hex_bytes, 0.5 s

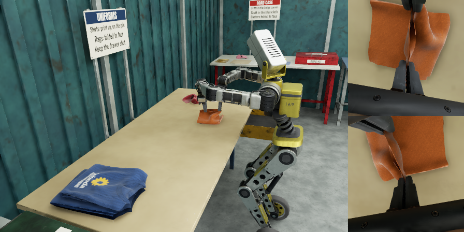R 286 705 1843, -11 99 -1, 35 5 94, 2. L 189 715 1866, 14 99 10, -34 14 -93, 4. Base. Camera 1620, -2 37 93, 100 5 0

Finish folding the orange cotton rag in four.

7D9A2D91C88580380CF657EC65E94A8278017F0FFF800800800
